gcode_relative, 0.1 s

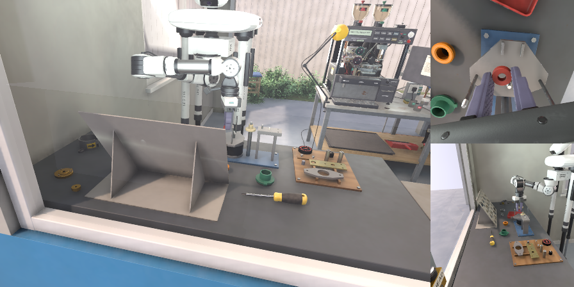R 570 171 138, 1 0 -100, -95 -32 0, 25. Base. Camera 1536 324 517, -89 -18 -43, -22 97 4

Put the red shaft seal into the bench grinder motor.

G91 G1 X-3.3 Y6.1 Z-2.2 A0.0 B0.0 C0.0 S8.6
